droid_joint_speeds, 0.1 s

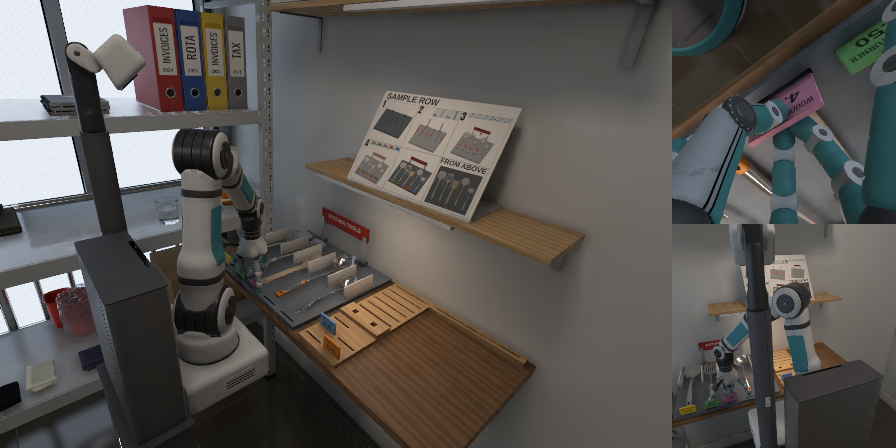R joints -45 3 130 0 45 45, 340 276 53, 3 3 -100, 100 0 3, 2, tips 0 -9 147, 99 -32 140, 7 7 146, -5 7 148, -89 -29 145. Torso joints 609. Base. Camera -200 -707 748, 62 67 -41, 75 -66 6

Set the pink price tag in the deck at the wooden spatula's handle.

[-0.01, 0.08, 0.02, 0.00, -0.10, 0.01, 1.00, 0.000, 0.000, 0.000, 0.000, 0.000, 0.000, 0.000, 0.000, 0.000, 0.000, 0.000, 0.000, 0.000, 0.000, 0.000, 0.000, 0.000, 0.000, 0.00]
